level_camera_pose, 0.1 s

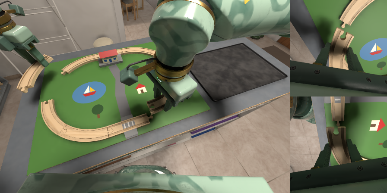R 50 279 160, 0 100 -1, -53 1 85, 40. L -397 282 327, 0 100 0, 98 0 -21, 40. Base. Camera 1217, 0 85 53, 100 0 0
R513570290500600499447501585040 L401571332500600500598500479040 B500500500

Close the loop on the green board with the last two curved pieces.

R513572290500600499448501585030 L401573332500600501598500479030
